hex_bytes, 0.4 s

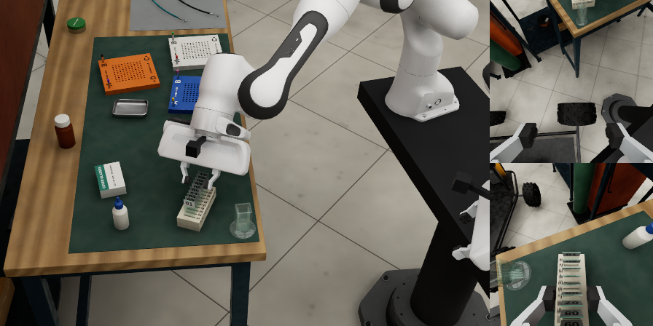R -73 992 969, -21 71 -68, -96 0 30, 35. L 411 854 718, -58 79 17, 37 7 93, 80. Camera 1080, 2 69 72, 100 -3 0

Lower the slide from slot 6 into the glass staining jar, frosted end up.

800800800800800800C1D800800800800800800000
